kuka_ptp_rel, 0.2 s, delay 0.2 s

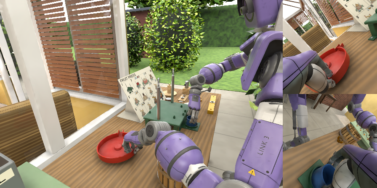R joints 74 70 -73 125 89 -48 -65, 345 -155 51, 18 3 -98, -25 97 -1, 50, tips 15 13 124, 23 78 126, 6 78 125, -10 43 56. L joints 40 44 -28 113 22 -54 30, 521 203 37, 19 -5 -98, -96 20 -20, 0, tips 16 -40 123, 21 -53 126, 3 -51 125, -12 -54 121. Torso joints 374. Base. Camera 207 675 529, 45 -81 -37, -88 -47 -4

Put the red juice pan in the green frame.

R: GRIP(35.1)
L: PTP_REL {A1 -2.24, A2 0.68, A3 1.75, A4 1.77, A5 -1.68, A6 2.89, A7 0.74}
L: SET_thumb({thumb_x -0.7, thumb_y 1.2, thumb_z 1.2})
L: SET_index({index_x -0.4, index_y 1.6, index_z -0.8})
L: SET_ring({ring_x 0.1, ring_y 1.2, ring_z -0.4})
